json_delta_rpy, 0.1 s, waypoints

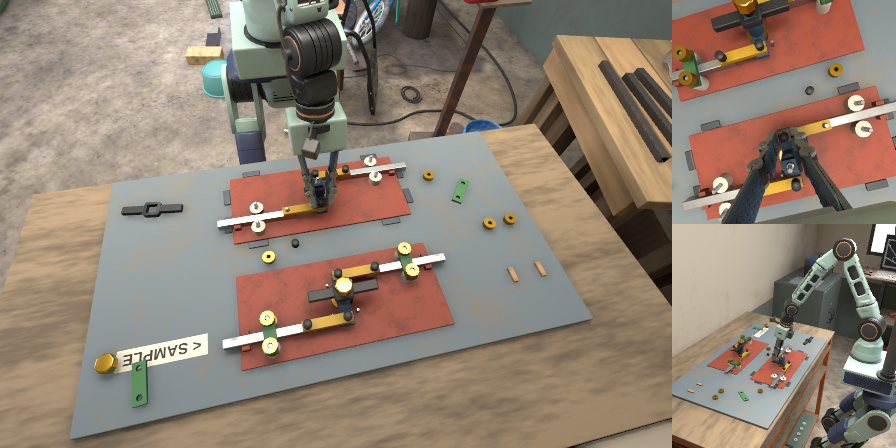R 466 34 68, 21 0 -98, 1 -100 1, 22. Base. Camera 863 -27 615, -51 12 -85, 20 98 2

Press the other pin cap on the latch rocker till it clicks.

{"arm": {"position": {"x": 0.3, "y": -0.1, "z": 0.7}, "rotation": {"roll": 0.0, "pitch": 0.4, "yaw": 0.4}, "grip": 0.15}, "base": {"forward": 0.0, "left": -0.6, "turn_left": 0.0}}
